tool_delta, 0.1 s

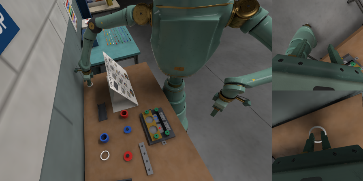R -483 766 770, -18 98 -4, -17 1 99, 21. L 392 664 383, 0 100 0, -72 0 -69, 66. Base. Camera 806, -7 76 65, 100 10 0

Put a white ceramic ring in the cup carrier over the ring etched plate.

R493457483500500500504 L501500500 B500500500
